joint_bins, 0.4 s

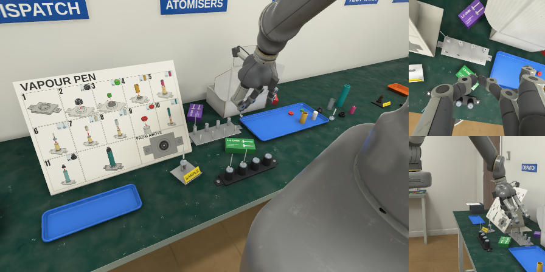R joints 80 53 50 118 104 -35 -48, 504 -315 962, 27 -11 -95, -7 -99 10, 0, tips 0 -11 176, 30 103 173, 0 9 178, -30 95 175. Torso joints 907. Camera 111 259 1354, 55 -56 -61, -68 -73 6

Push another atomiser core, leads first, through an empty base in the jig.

154 109 128 181 72 148 158 0 128 128 128 128 128 128 128 128 128 128 127 129 129
